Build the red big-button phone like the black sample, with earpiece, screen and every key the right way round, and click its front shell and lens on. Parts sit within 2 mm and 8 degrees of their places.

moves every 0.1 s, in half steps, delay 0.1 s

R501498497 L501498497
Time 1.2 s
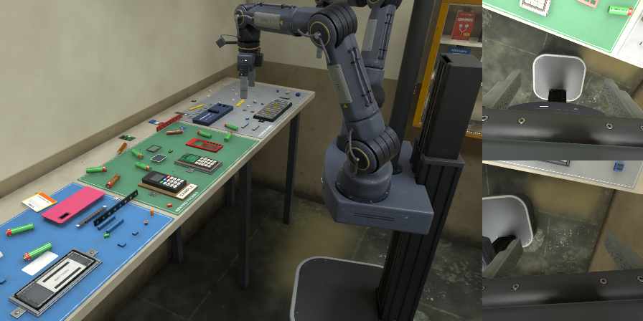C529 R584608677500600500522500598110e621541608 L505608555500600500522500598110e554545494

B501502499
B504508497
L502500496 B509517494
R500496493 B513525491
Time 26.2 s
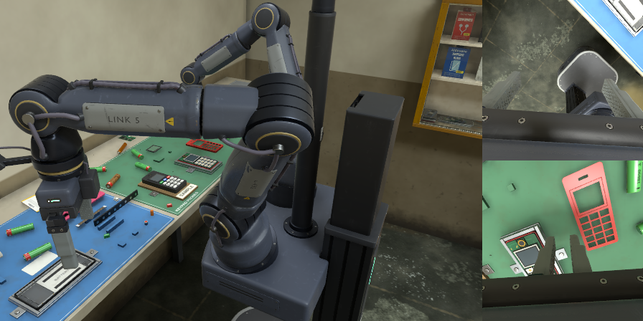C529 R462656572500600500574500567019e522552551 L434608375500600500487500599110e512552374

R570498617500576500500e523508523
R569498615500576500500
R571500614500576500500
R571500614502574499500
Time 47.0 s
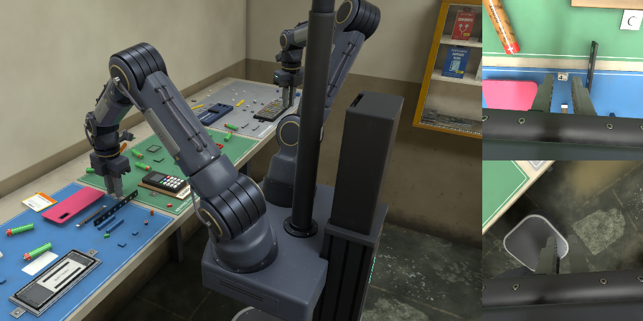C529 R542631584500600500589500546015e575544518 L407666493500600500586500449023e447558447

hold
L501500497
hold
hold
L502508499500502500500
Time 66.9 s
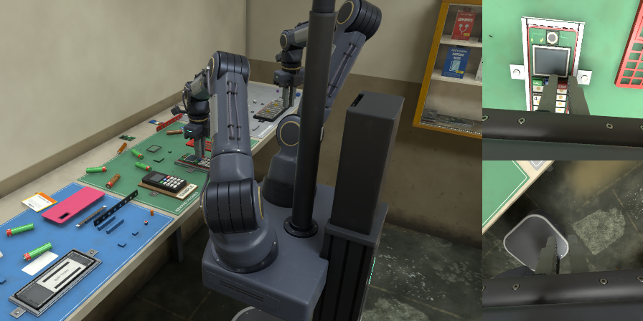C529 R542631583500600500589500546015e575545518 L465665551500600500546500589013e491571486

hold
hold
L499488496
L497470492
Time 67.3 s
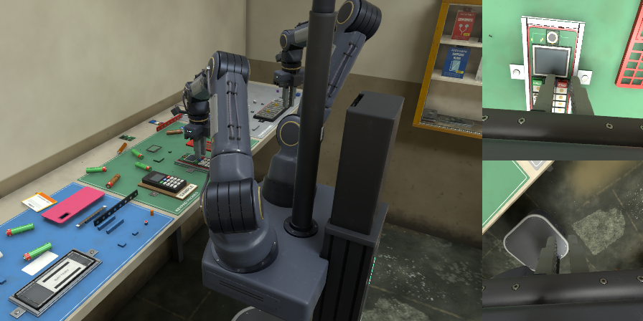C529 R542631583500600500589500546015e575545518 L465665551500600500546500589020e491571486

L482458471502496499500
L457460435500488500500
L434468404500478500500e487446449
L428484395500470500500
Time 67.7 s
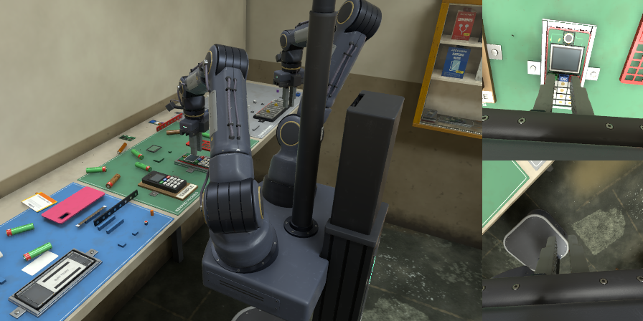C529 R542631583500600500589500546015e575545518 L460658544500600500543500590020e490564480

L424494390500466500500
L423498388500466500500
L422498383500464500500
L424498385498464501500
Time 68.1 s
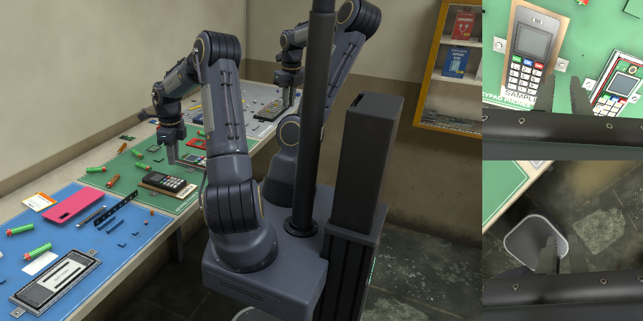C529 R542631583500600500589500546015e575545518 L444656522500600501521499598020e485555469

L424498385498464501500
L424500390500466500500e469486465
L423500388500466500500
L424498390498466501500
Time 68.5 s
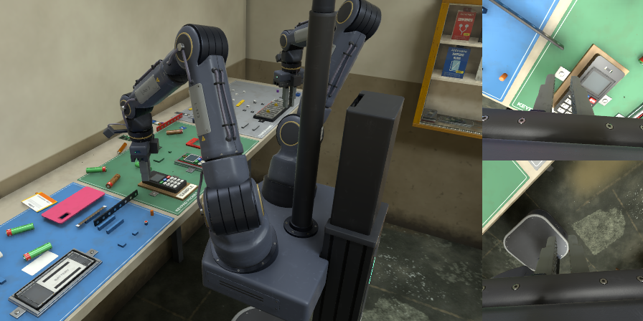C529 R542631583500600500589500546015e575545518 L427656497500600501494499600020e477550460

L425498387498466501500
L425498387500466500500
L423498388500466500500
L424500390498466501500
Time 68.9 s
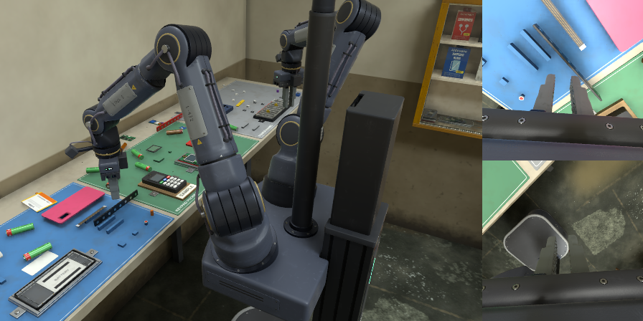C529 R542631583500600500589500546015e575544518 L411656474500600500469500595020e468549452

L424500385498464501500
L425498387500464500500e448516477
L424498390500466500500
L424500390500466500500
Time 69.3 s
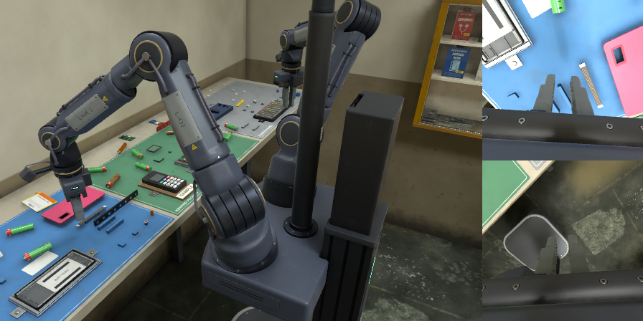C529 R542631583500600500589500546015e575544518 L394656450500600500445500584020e457551446

L424500390500466500500
L425498387499464503500
L426498388499466503500
L425498387498466501500
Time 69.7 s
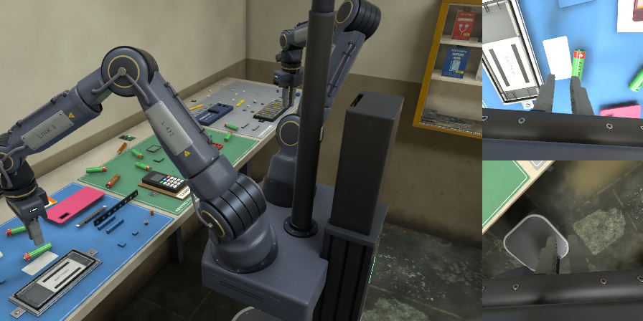C529 R542631583500600500589500546015e575544518 L378656427500600500426500567020e444558439

L423500388500464500500
L423500388500464500500e430570451
L424502390501466502500e433578444
L424506390499466503500
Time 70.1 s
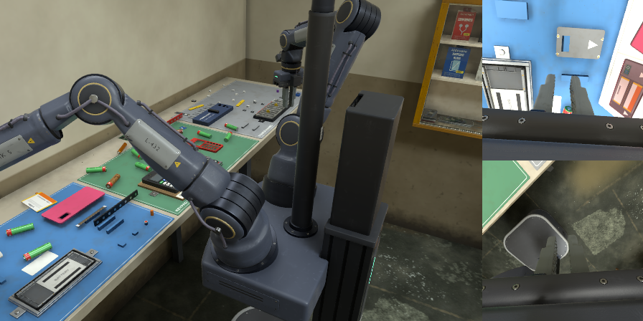C529 R542631583500600500589500546015e575544518 L361656403501600500411501545020e429570429

L430518398498468501500
L442536416500476500500
L460544442501486502500
L481540472
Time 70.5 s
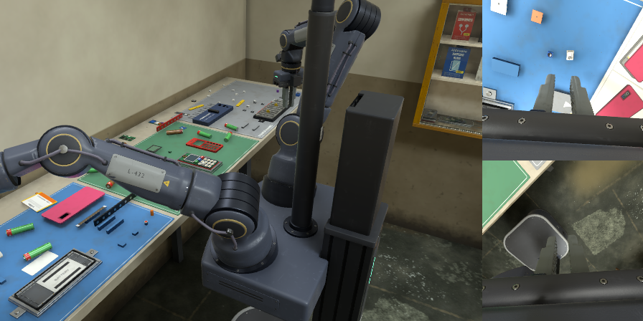C529 R542631583500600500589500546015e575544518 L346660382501600500403501525020e417592412

L494526495
hold
hold
L502498499
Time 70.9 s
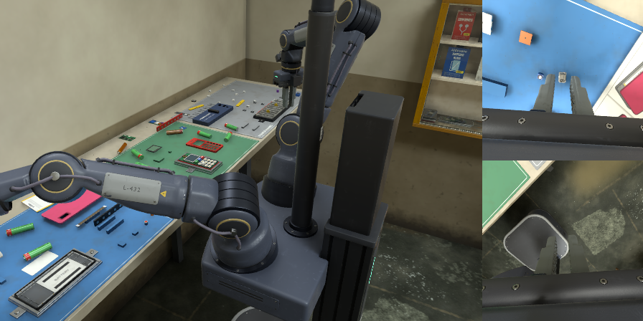C529 R542631583500600500589500546015e575544518 L343667378501600501402500522020e415599408

hold
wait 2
L504496502
hold
hold
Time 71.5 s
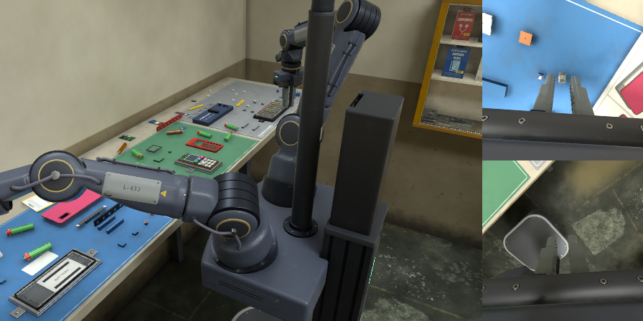C529 R542631583500600500589500546015e575544518 L344667378500600500403500522020e415598408

hold
L501506502500496500500
L501514502498494501500
L501516502
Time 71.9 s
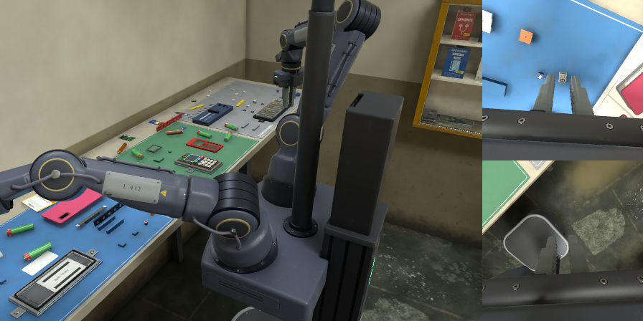C529 R542631583500600500589500546015e575544518 L344667378500600500402500521020e415598409

L501510502500498500500
L503506501
hold
hold
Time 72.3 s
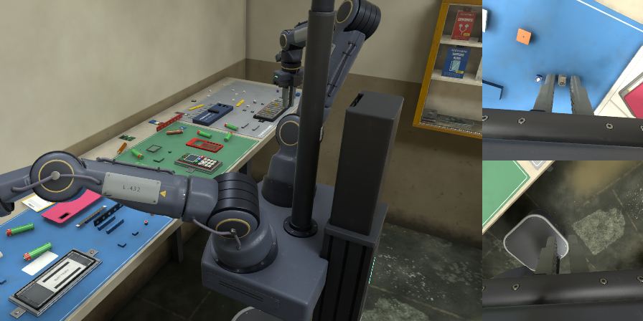C529 R542631583500600500589500546015e575544518 L344670379500600500402500519020e415599409

hold
L503498501500500500489
hold
hold
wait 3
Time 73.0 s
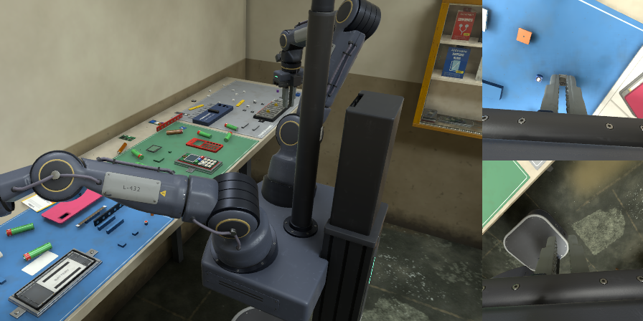C529 R542631583500600500589500546015e575544518 L344670379500600500402500519009e415599409

L503488501500500500497
L503468501
L515448519500510500500
L538434549500524500500
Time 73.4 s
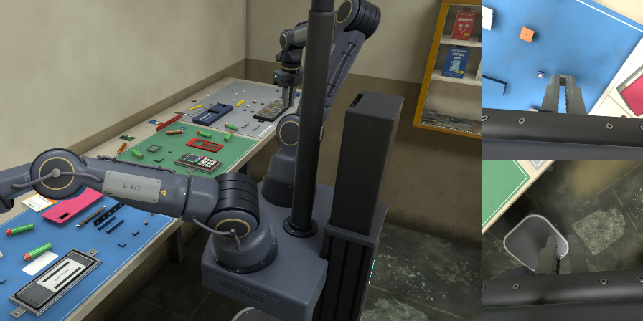C529 R542631583500600500589500546015e575544518 L344666379500600500402500520008e415598409

L562440579500542500500
L578462597500556500500e562390583
L587484605500564500500
L587494605500564500500
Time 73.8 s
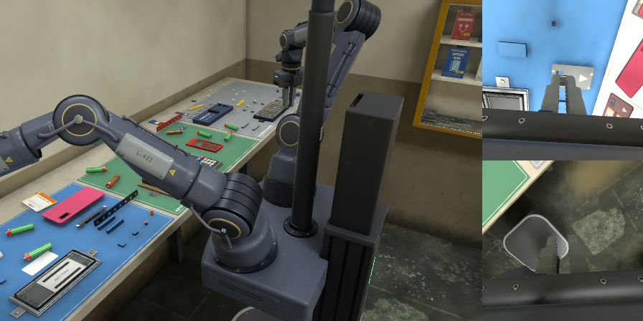C529 R542631583500600500589500546015e575544518 L357656396500600500414500551008e424576423

L585498606500566500500
L586500608499566498500
L585500606499564498500
L586498608501566497500e567454524
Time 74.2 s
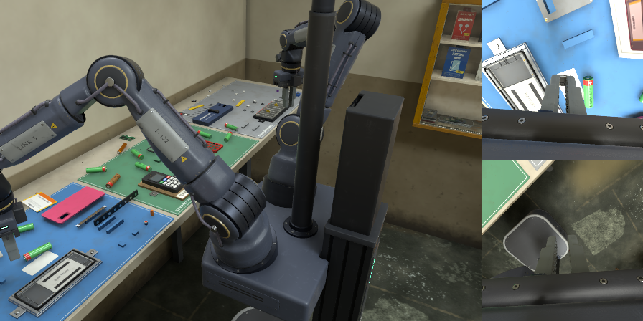C529 R542631583500600500589500546015e575544518 L375656419499600500448500585008e440559433

L585498606502566499500e562460520
L585500606500564500500
L585500606500564500500
L586498608499566498500
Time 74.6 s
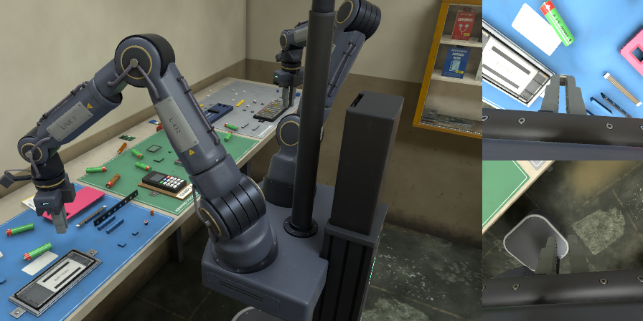C529 R542631583500600500589500546015e575544518 L394656443499600500494500600008e454550437

L583498603499564498500
L584500605502564499500
L584498605502564499500
L585498606502566499500
